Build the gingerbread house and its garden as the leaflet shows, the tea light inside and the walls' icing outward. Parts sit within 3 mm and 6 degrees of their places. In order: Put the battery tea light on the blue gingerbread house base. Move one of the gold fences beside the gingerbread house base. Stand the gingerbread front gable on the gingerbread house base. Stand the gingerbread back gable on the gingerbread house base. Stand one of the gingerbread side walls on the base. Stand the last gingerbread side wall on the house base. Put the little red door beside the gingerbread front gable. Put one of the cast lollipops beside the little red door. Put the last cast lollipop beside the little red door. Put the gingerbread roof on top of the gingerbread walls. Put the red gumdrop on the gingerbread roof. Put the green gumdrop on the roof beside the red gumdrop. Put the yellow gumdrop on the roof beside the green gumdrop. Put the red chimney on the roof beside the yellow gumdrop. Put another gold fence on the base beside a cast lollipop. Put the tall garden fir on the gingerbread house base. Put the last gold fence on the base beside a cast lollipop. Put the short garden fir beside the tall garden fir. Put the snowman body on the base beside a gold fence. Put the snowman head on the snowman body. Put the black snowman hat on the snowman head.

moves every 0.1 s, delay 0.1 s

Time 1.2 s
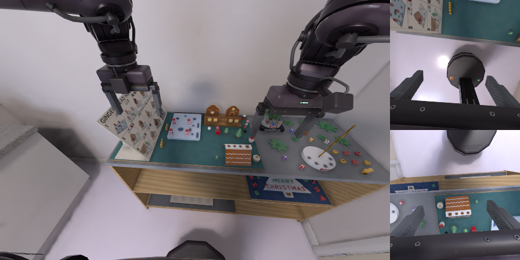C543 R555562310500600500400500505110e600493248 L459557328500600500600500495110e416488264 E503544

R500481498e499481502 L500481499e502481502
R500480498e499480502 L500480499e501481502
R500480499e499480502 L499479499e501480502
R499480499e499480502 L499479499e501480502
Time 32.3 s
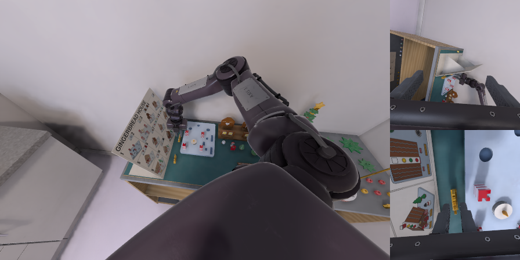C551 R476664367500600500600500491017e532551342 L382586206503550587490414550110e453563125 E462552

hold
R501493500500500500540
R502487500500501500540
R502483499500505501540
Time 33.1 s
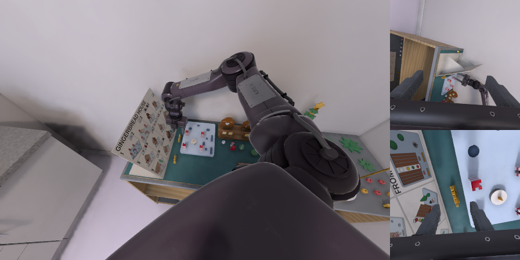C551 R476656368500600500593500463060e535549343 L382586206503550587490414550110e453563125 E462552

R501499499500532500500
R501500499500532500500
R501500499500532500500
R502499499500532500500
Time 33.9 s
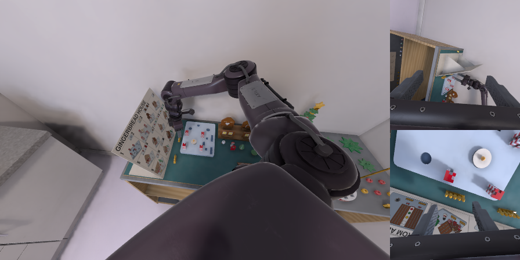C551 R476656367500600500519500402060e538555343 L382586206503550587490414550110e453563125 E462552

R501500499500525500500e500503499
R501502499500517500500
R501505500500508500500
R502512500
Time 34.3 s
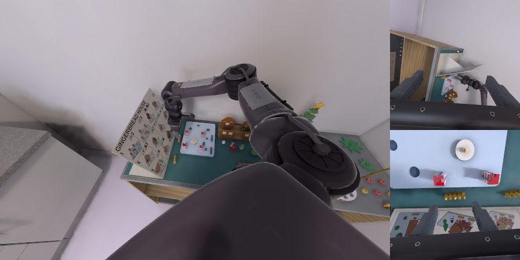C551 R476657367500600500493500400060e538556343 L382586206503550587490414550110e453563125 E462552

R501519500
R501526499500500500500
R501528500
R501521499
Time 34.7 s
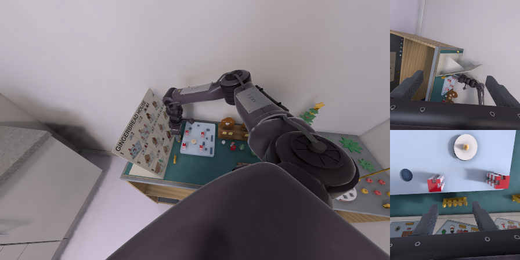C551 R476668367501600500491500400060e535562341 L382586206503550587490414550110e453563125 E462552

R502511499500500501460
R501504500500500501460
R502501500500500500460
hold
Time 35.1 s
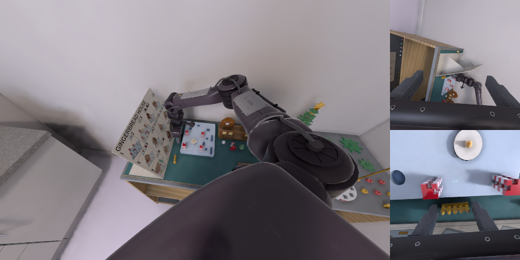C551 R476671367500600500491500400048e534564341 L382586206503550587490414550110e453563125 E462552

R501499499500500500460
R501499499500500500490
R501500500500500500490
R501500500500500500490
hold
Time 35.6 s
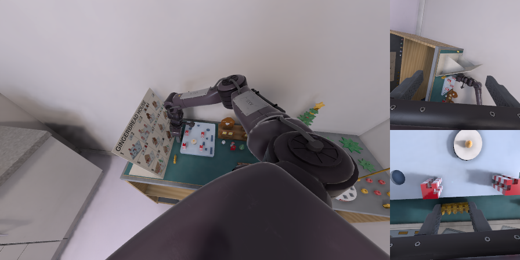C551 R476671367501600500491500400047e534564341 L382586206503550587490414550110e453563125 E462552

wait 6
R501500499
hold
hold
R501493499
R502483498
R504471495501500501500e511483505
R507464488
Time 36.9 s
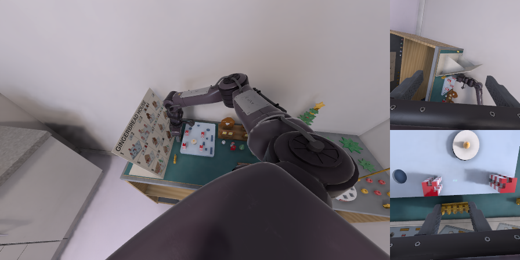C551 R476666366500600500491500400047e538560342 L382586206504550587490414550110e453563125 E462552

R511465478
R516471469
R519482462
R521492458
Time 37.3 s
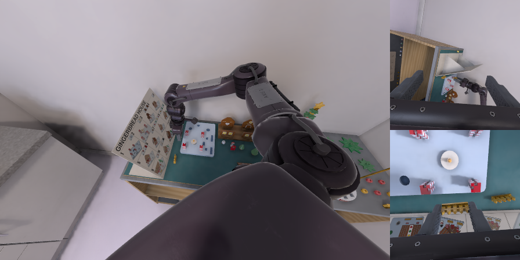C551 R481652356499600501491501400047e550554343 L382586206504550587490414550110e453563125 E462552

R521501457e521501497
R521508457e516503497
R520517459e513508497
R518524463e507512497
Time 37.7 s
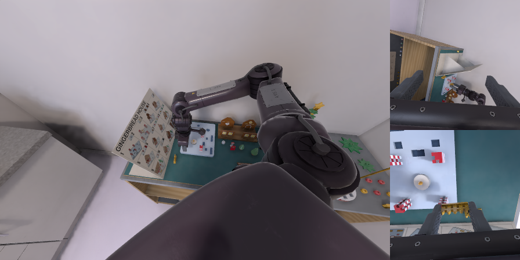C551 R490654337500600501491501400047e558556341 L382586206503550587490414550110e453564125 E462552

R515528469e504512498
R513528476
R508521485
R504513493
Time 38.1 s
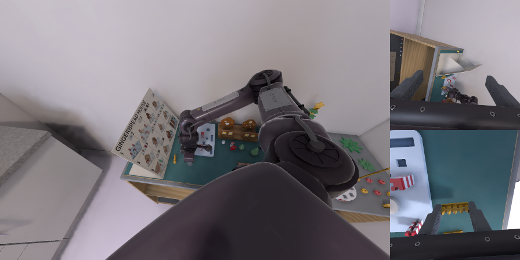C551 R496666324500600500491500400047e559561340 L382586206503550587490414550110e452563125 E462552

R502506497
hold
hold
hold
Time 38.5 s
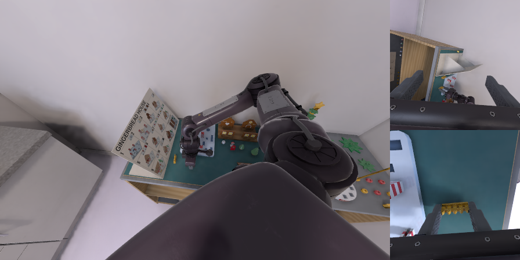C551 R496669323500600501491501400047e559562340 L382586206503550587490414550110e453563125 E462552

R501501500
R501503500
R501504500
R501504500
R501505500
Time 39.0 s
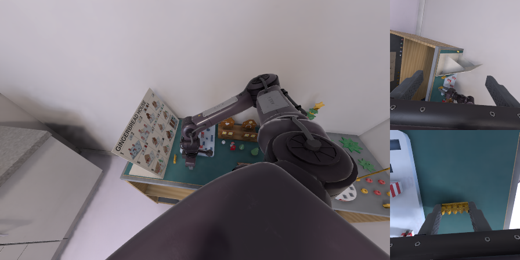C551 R496670323500600500491500400047e558563340 L382586206503550587490414550110e453563125 E462552

R501505500
R501503500
R501500500
hold
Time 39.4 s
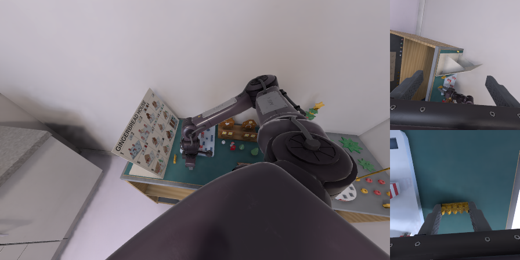C551 R496671323500600500491500400047e558564340 L382586206503550587490414550110e453563125 E462552

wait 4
R501500499500500500510
hold
hold
hold
R501499500
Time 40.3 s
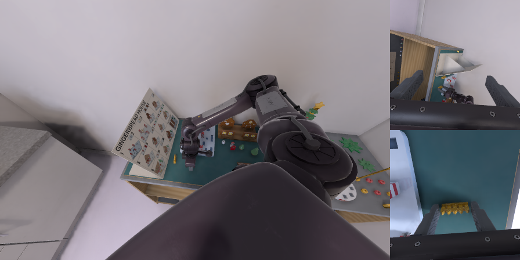C551 R496671323500600500491500400057e558564340 L382586206503550587490414550110e452563125 E462552

R501493500
R502484500
R503473503
R505465507499499500466
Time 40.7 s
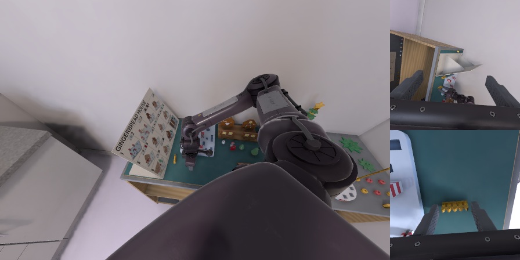C551 R497667323500600500492500400057e560561340 L382586206503550587490414550110e453563125 E462552

R511465515499497500500
R517470524500495500500
R522478532500494500500
R525485538500493500500
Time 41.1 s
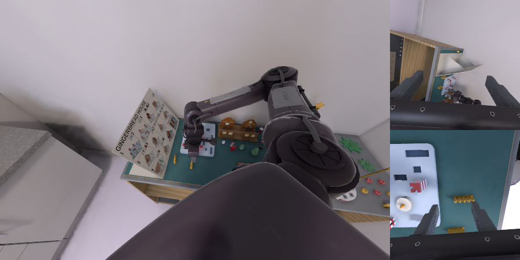C551 R502652332500600500497500400045e571554337 L382586206503550587490414550110e453563125 E462552

R527490540500493500500
R527493541500492500500e517491492
R526495540500492499500
R524495537500493499500
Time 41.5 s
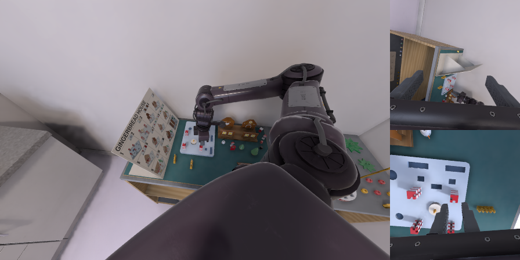C551 R513648350500600499509499400023e579551333 L382586206503550587491414550110e452563125 E462552

R519496528500495500500
R512497518501497500500
R506498508
R502499502
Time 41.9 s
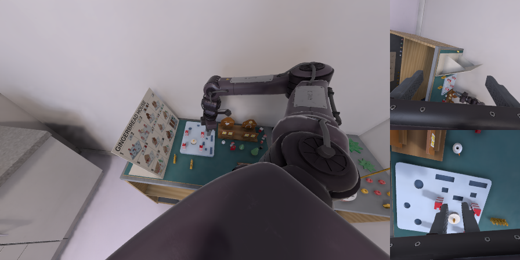C551 R520647360500600499515499401023e581550332 L382586206503550586491414550110e452563125 E462552

hold
hold
B500500499
B500500491
B500501475
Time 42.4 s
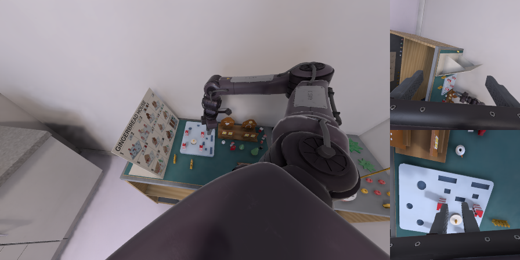C551 R520647361500600500516500401023e582550332 L382586206503550587490414550110e452563126 E462552

B500502458
B500502446
B500502441
B500502444
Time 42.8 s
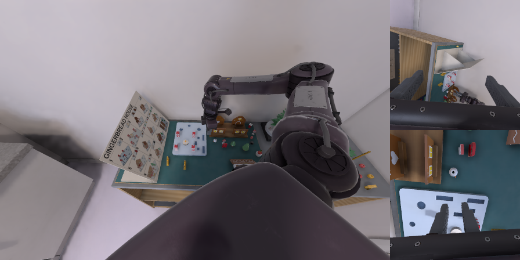C551 R520647361500600500515500401023e584550331 L382586206503550587490414550110e450563127 E462552

B500501454
B500501470
B500500487
hold
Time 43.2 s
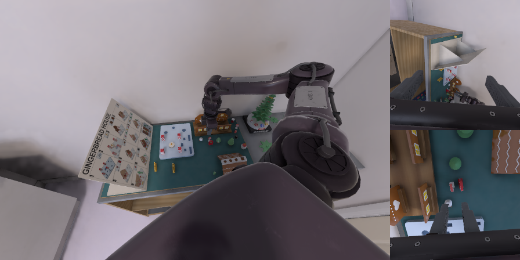C551 R520647361500600500515500401023e581550332 L382586206503550586491414550110e452563125 E462552

hold
hold
hold
R504497505
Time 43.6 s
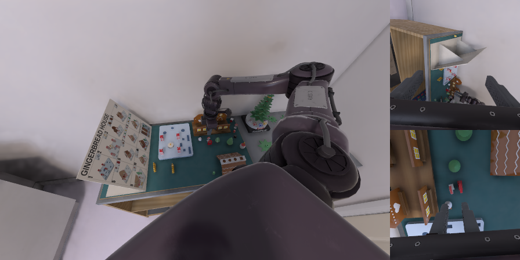C551 R520647361500600500515500401023e581550332 L382586206503550586490414550110e452563125 E462552

R508494512
R515491522
R520489531
R523490536500501500500
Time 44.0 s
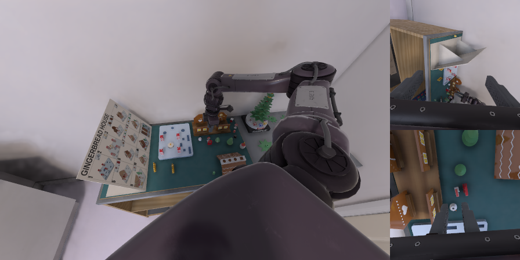C551 R525644369500600500515500401023e582549332 L382586206503550587490414550110e452563125 E462552

R524493538
R525497539
R525500539
R524503538501501500500
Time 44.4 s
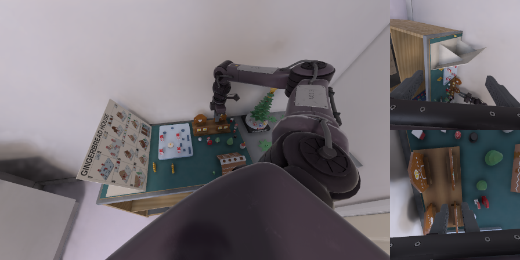C551 R535642386500600499515499401023e579550334 L382586206503550586491414550110e452563125 E462552

R522505534e482500509
R516505525
R510503516
R506502506
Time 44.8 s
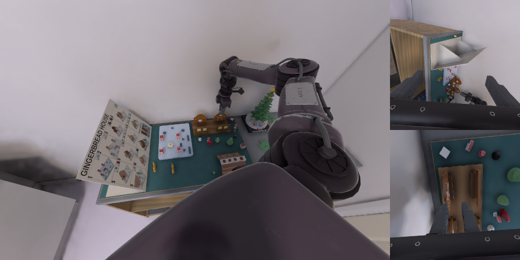C551 R543644400500600500514500401023e572550337 L382586206503550586491414550110e452563125 E462552

hold
hold
hold
hold
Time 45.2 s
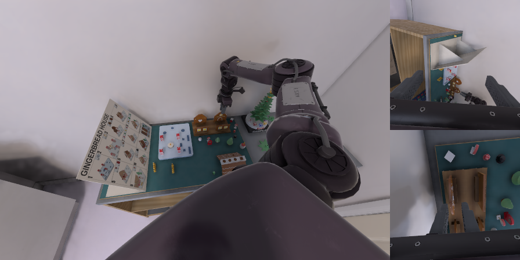C551 R544644401500600500514500401023e572550337 L382586206503550587491414550110e452563125 E462552

hold
R499499499
hold
hold
hold
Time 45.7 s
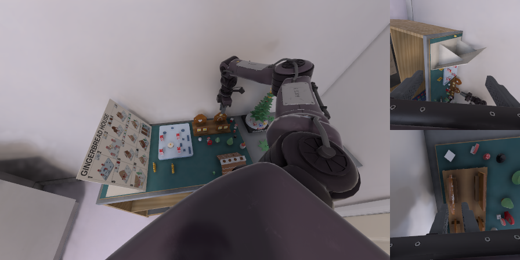C551 R544644401500600500514500401023e572550337 L382586206503550586491414550110e452563125 E462552

R501504500
R501511502
R501519503
R502523503
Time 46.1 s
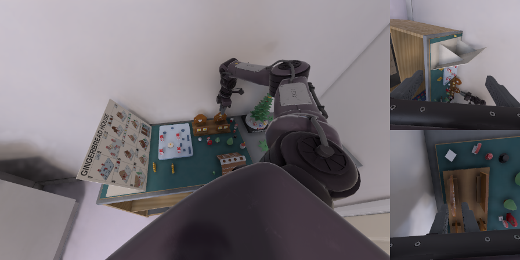C551 R544649402500600500514500401023e569552338 L382586206503550586491414550110e452563125 E462552

R501518502500501500500
R501510500
R501503499
hold
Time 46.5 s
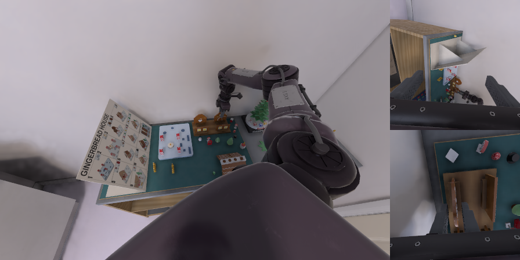C551 R544655402500600500513500401023e567555338 L382586206503550586491414550110e452563125 E462552

hold
R500500499500500500477
hold
hold
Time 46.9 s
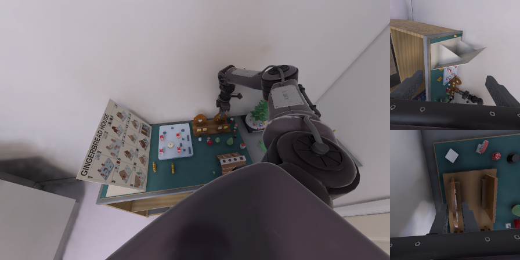C551 R544655403500600500513500401020e566555339 L382586206503550586491414550110e452563125 E462552

hold
hold
hold
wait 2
R500491499
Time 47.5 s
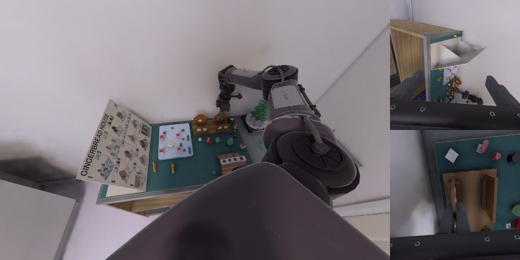C551 R544655403500600500513500401004e566555339 L382586206503550586491414550110e452563125 E462552

R500481499
R500468498500499500500
R498458496500498500500
R490457491500493500500e510481497
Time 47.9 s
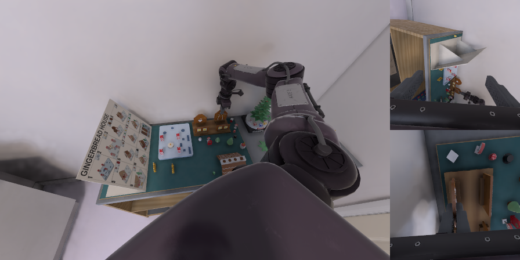C551 R544645402500600500514500401004e571550337 L382586206503550586491414550110e452563125 E462552

R480463485500487500500e507480497
R471471479500481500500e505483497
R464478473500476500500e500485499
R460484470499473500500e497487500
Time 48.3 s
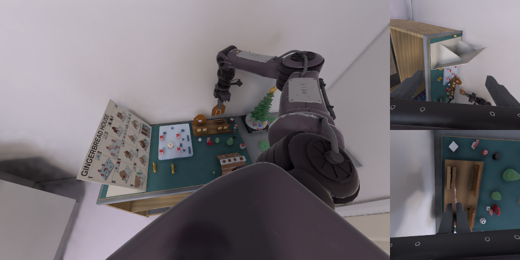C551 R534630395500600501537501407004e574542336 L382586206503550586490414550110e452563125 E462552

R459488469499473500500e493490502
R459494468500472500500e489494504
R457497469500471500500e486494505
R457499469500472500500e480490506
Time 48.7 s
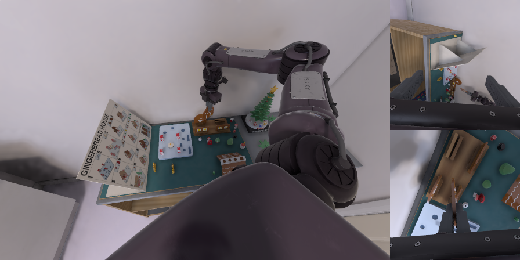C551 R515626382500600500572500431004e569539337 L382586206503550586491414550110e452564125 E462552

R458499469500472500500e477489506
R458500468499471501500e476492506
R458501468499471501500e473493506
R458503469500472500500
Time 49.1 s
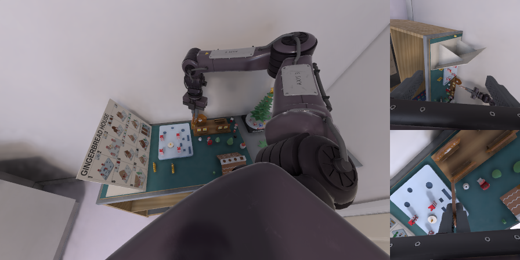C551 R499626370500600500593500464004e562535339 L382586206503550586490414550110e453563125 E462552

R460505470500473500500
R466509474500477501500
R474515480500482501500
R485522488500489501500
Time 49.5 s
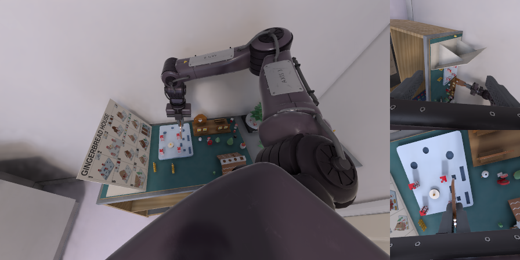C551 R480630356500600500600500507004e546535342 L382586206503550587490414550110e453563125 E462552

R495525495500496500500
R501521499
R501513500
R502506500
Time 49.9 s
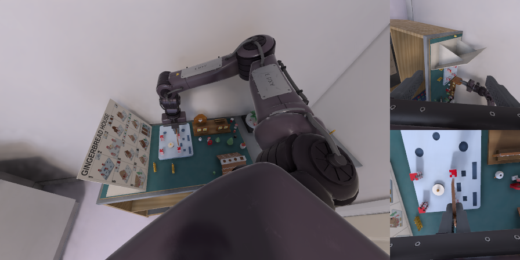C551 R477639354501600500599499514004e543539342 L382586206503550586490414550110e453563125 E462552

hold
hold
hold
R501499500
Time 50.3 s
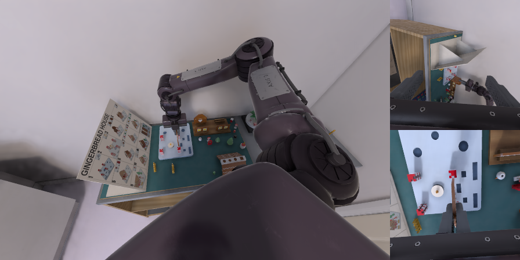C551 R477641354500600500599500514004e542539343 L382586206503550587490414550110e453563125 E462552

hold
hold
R502499501
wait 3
R501500499
R501502499
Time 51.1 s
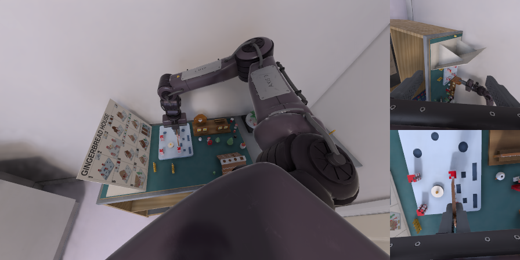C551 R477641354500600500599500514004e542539343 L382586206503550587490414550110e453563125 E462552

R501504500
R501504501
R501504500
R501505500
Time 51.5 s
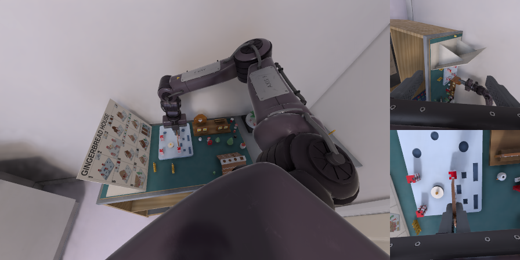C551 R477642354500600500599500514004e542540343 L382586206503550587490414550110e453563125 E462552

R501505500
R501504499
R501505499
R501505500
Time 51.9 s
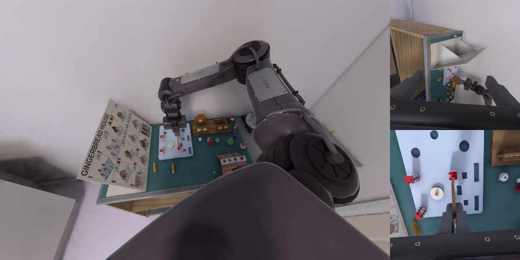C551 R476645354500600500599500514004e541542343 L382586206503550587490414550110e453563125 E462552

R502504500
R502504500
R501505500
R501505499
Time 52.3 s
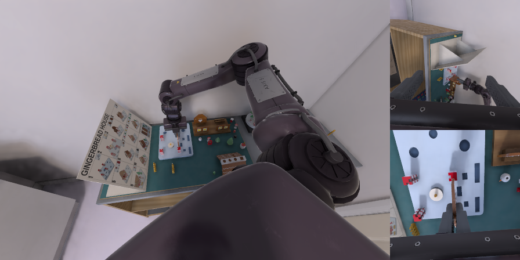C551 R476648355500600500599500514004e541543343 L382586206503550587490414550110e453563125 E462552

R501505499
R502504499
R502504500
R501505500
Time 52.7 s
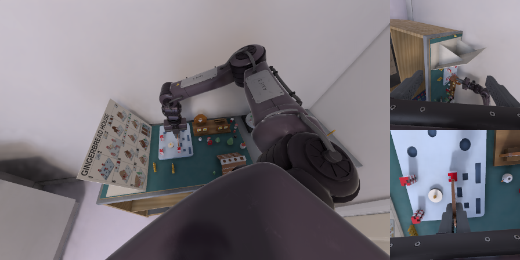C551 R477650354500600500599500514004e540544343 L382586206503550587490414550110e453563125 E462552

R501505500
R501504500
R502504500
R502505499
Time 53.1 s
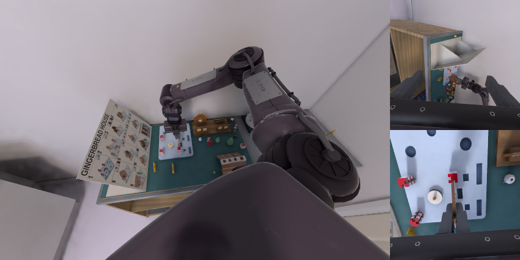C551 R476652354500600500599500514004e540545343 L382586206503550587490414550110e453563125 E462552

R501505499
R501504500
R501504500
R501504500
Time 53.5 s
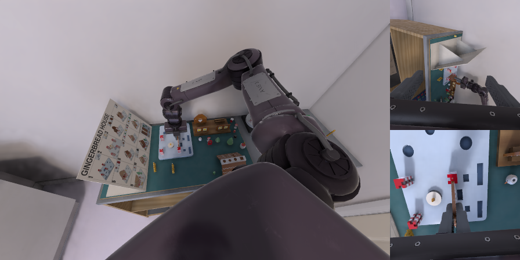C551 R476655354500600500599500514004e539547343 L382586206503550587490414550110e453563125 E462552

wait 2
R501500499
hold
R501501499
hold
R502501499
hold
